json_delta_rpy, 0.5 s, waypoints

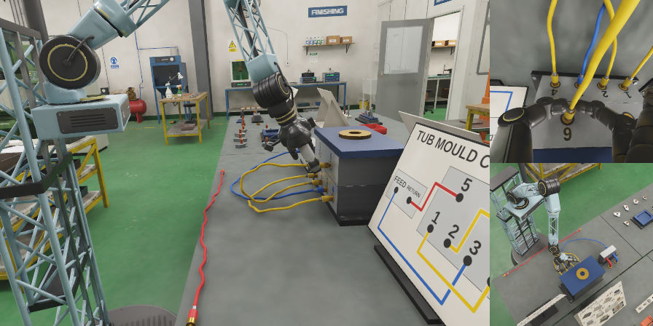R 715 -179 144, 47 -6 -88, 23 97 6, 9, tips 0 -17 158, 30 125 157, 0 15 160, -30 124 157. Camera 259 -1000 457, 26 92 -30, 96 -29 -5

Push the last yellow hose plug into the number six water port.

{"arm": {"position": {"x": -0.7, "y": 0.3, "z": 0.9}, "rotation": {"roll": 0.3, "pitch": 0.3, "yaw": 0.4}, "grip": 0.00, "thumb": {"thumb_x": 0.0, "thumb_y": 18.5, "thumb_z": -11.9}, "index": {"index_x": 0.0, "index_y": -7.4, "index_z": 6.3}, "middle": {"middle_x": 0.0, "middle_y": -30.0, "middle_z": -19.9}, "ring": {"ring_x": 0.0, "ring_y": -7.2, "ring_z": 6.2}}}
